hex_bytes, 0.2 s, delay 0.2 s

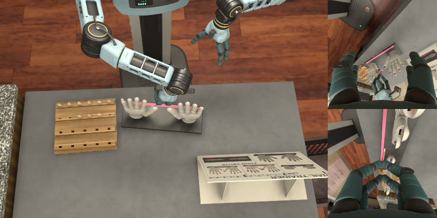R -14 1255 535, -29 94 17, -1 18 -98, 0, tips 19 -7 129, 19 5 131, -19 5 130, -19 -4 130. L 169 1170 686, -19 96 -18, 71 0 -71, 112, tips 18 66 131, 19 -66 131, -19 -66 131, -19 66 131. Base. Camera 1445, 0 93 36, 100 0 0

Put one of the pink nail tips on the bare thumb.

805833844800800800FF2800800800800800800800800800800800800800800800800800800000800800800800800800800800800800800800800800800
